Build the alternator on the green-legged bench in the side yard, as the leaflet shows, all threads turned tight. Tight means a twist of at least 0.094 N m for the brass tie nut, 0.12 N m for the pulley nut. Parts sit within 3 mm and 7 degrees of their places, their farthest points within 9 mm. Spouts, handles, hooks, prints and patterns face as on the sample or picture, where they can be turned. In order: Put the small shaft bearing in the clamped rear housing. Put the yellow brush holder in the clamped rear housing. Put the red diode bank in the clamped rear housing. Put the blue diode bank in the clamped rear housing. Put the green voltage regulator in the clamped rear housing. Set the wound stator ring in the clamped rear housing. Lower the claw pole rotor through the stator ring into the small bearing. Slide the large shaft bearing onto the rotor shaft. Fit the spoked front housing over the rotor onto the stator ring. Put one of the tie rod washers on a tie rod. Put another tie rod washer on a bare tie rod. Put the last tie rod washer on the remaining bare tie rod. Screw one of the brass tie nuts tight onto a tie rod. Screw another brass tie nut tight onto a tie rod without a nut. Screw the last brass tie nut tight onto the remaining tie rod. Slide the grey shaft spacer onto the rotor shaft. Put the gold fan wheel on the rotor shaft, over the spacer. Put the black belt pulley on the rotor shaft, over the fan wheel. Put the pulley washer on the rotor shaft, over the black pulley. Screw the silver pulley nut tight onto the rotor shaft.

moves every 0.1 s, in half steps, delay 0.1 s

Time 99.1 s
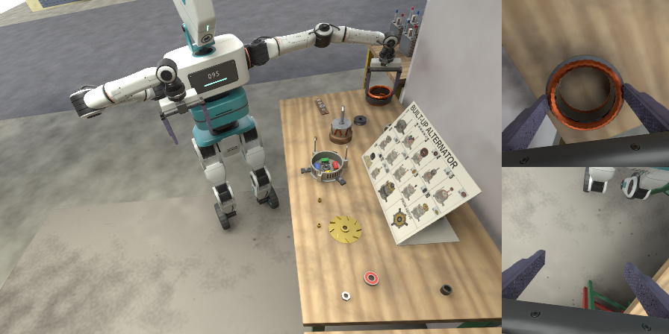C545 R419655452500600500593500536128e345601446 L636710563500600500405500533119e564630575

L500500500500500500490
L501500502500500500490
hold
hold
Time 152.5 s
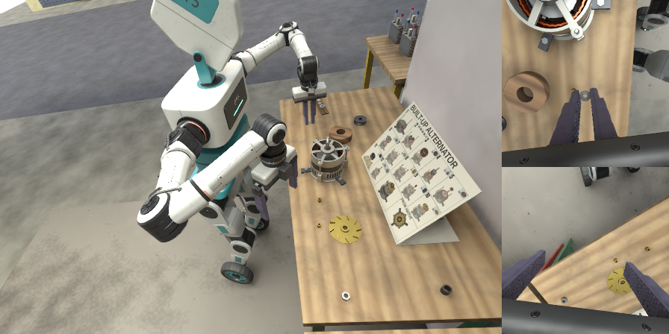C545 R495662370500600500566500575128e433614331 L534687489500600501400500490017e527618563

L478478399
L488480395e529476396
L496484394
L506488395
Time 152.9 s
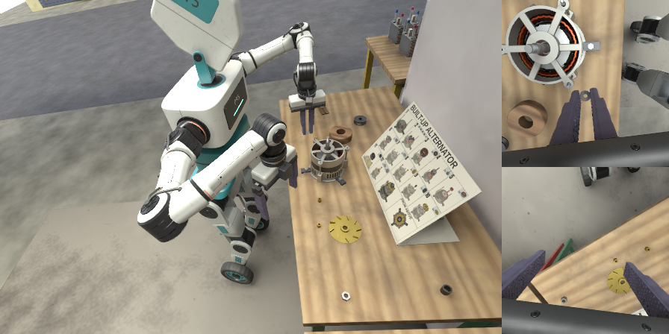C545 R495662370500600500566500575128e433614331 L530683469500600501400500490017e536613541

L515494396
L526504398
L533514408
L525528437
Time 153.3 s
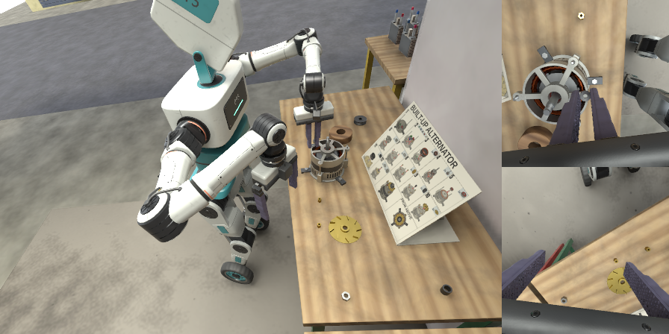C545 R495662370500600500566500575128e433614331 L532681443499600501400499490017e538612517

L517534467
L511524488
hold
hold
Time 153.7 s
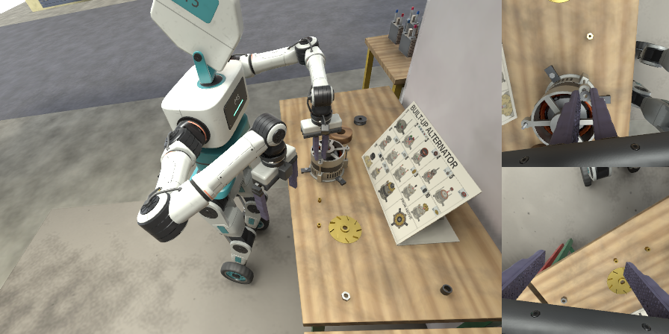C545 R495662370500600500566500575128e433614331 L536686434500600500400500490017e537616509

hold
L501506502
L501510502
L500514500
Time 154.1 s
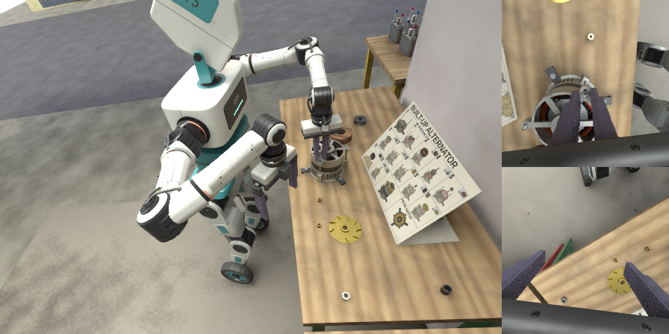C545 R495662370500600500566500575128e433614331 L536687434500600500400500490017e537616509

L500518500
L500522500
L500522500
L500512500
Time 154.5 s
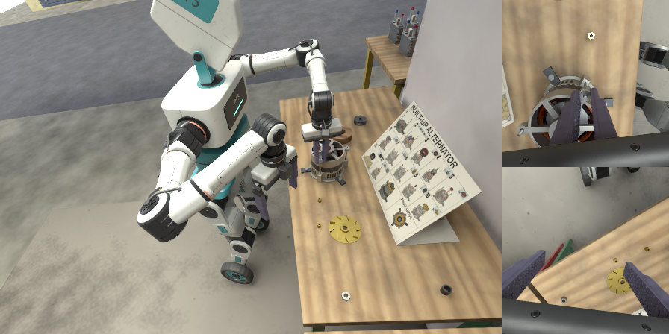C545 R495662370500600500566500575128e433614331 L537692434500600500400500490017e538618509

L500504500
hold
hold
L500502500500500500510
L500502500500500500508
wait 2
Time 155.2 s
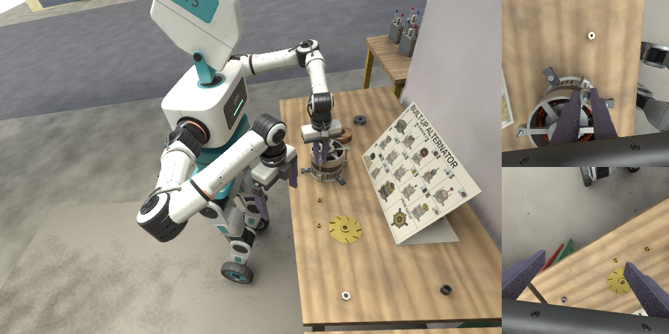C545 R495662370500600500566500575128e433614331 L537692434500600500400500490017e538619509

hold
hold
L498488501
L498464504
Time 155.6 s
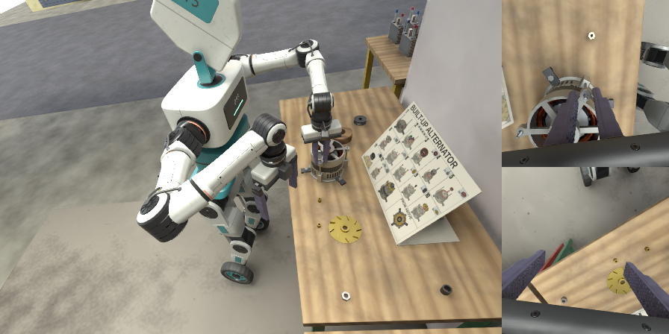C545 R495662370500600500566500575128e433614331 L537692434500600500400500490025e538619509

L491448523
L479450555
L472464584500500500507
R501500502 L472480598e497480593
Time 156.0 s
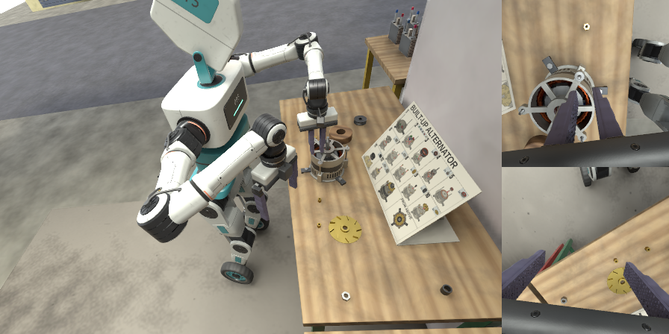C545 R495662370500600500566500575128e433614331 L533682442501600500400501490025e538614515

L477490607
L485498611
L494502613
L504506613
